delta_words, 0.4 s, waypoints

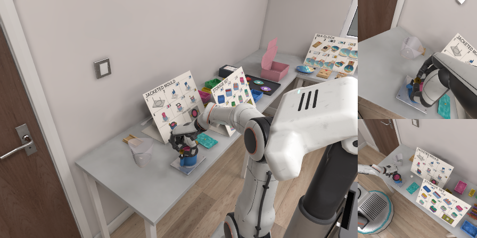R 22 780 871, 0 100 -1, -79 0 62, 9, tips 24 44 154, 25 86 156, 9 64 90, -15 60 80, -31 59 73. Base. Camera 879, 0 56 83, 100 -1 0

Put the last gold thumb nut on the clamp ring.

R left 1 down 3 away 1 tipaway 1 close 9t500506498i500494498m500500500r500500500l501500500 B500500500
